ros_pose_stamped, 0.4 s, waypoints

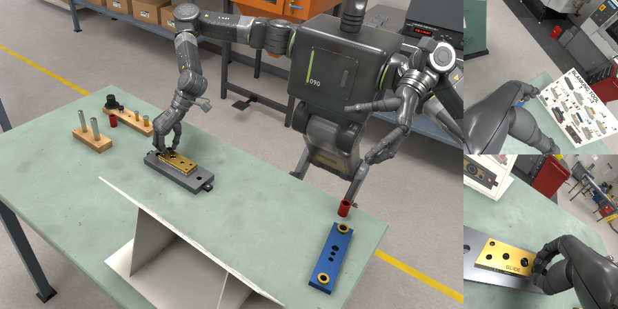R 443 -335 68, 0 0 -100, 97 -25 0, 14, tips 16 32 124, 24 61 125, 6 61 125, -10 43 56, -22 42 51. L 404 215 370, 57 -68 -47, -55 -73 40, 96, tips 15 12 123, 21 -106 124, 4 -106 125, -13 -107 122, -28 -104 102. Base. Camera 1087 369 816, -63 -45 -63, -61 79 5
right_pose: {position: {x: 0.4428, y: -0.3348, z: 0.0682}, orientation: {x: -0.791, y: -0.612, z: -0.002, w: 0.001}}
right_gripper: {position: 0.0138}
right_thumb: {thumb_x: 0.0160, thumb_y: 0.0325, thumb_z: 0.1239}
right_index: {index_x: 0.0239, index_y: 0.0610, index_z: 0.1251}
right_middle: {middle_x: 0.0063, middle_y: 0.0615, middle_z: 0.1247}
right_ring: {ring_x: -0.0099, ring_y: 0.0427, ring_z: 0.0557}
right_little: {little_x: -0.0219, little_y: 0.0418, little_z: 0.0507}
left_pose: {position: {x: 0.4042, y: 0.2152, z: 0.3699}, orientation: {x: 0.839, y: -0.174, z: 0.404, w: 0.321}}
left_gripper: {position: 0.0960}
left_thumb: {thumb_x: 0.0150, thumb_y: 0.0120, thumb_z: 0.1231}
left_index: {index_x: 0.0211, index_y: -0.1056, index_z: 0.1242}
left_middle: {middle_x: 0.0040, middle_y: -0.1062, middle_z: 0.1253}
left_ring: {ring_x: -0.0126, ring_y: -0.1069, ring_z: 0.1215}
left_little: {little_x: -0.0282, little_y: -0.1044, little_z: 0.1022}
base: {forward: 0.0000, left: 0.0000, turn_left: 0.000}

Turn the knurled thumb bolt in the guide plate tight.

right_pose: {position: {x: 0.4445, y: -0.3356, z: 0.0683}, orientation: {x: -0.977, y: -0.213, z: -0.001, w: -0.001}}
right_gripper: {position: 0.0001}
right_thumb: {thumb_x: 0.0172, thumb_y: 0.0497, thumb_z: 0.1178}
right_index: {index_x: 0.0219, index_y: 0.0517, index_z: 0.1219}
right_middle: {middle_x: 0.0052, middle_y: 0.0528, middle_z: 0.1209}
right_ring: {ring_x: -0.0101, ring_y: 0.0430, ring_z: 0.0556}
right_little: {little_x: -0.0212, little_y: 0.0410, little_z: 0.0513}
left_pose: {position: {x: 0.4046, y: 0.2149, z: 0.3698}, orientation: {x: 0.839, y: -0.175, z: 0.404, w: 0.320}}
base: {forward: -0.0001, left: -0.0001, turn_left: 0.000}
